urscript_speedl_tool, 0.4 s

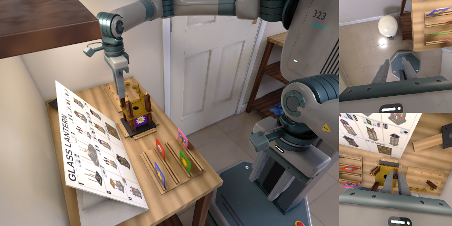R -195 469 653, -3 100 -1, -51 -1 86, 17. L 224 451 250, 0 100 0, -50 0 86, 46. Base. Camera 630, 0 66 75, 100 1 0

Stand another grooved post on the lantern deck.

speedl(in_tool([0.000, 0.000, 0.001, -0.01, -0.01, 0.00]), a=5) # right
rq_move(183) # right
speedl(in_tool([0.000, 0.000, 0.000, 0.00, 0.00, 0.00]), a=5) # left
rq_move(164) # left
set_base([0.000, 0.000, 0.000])
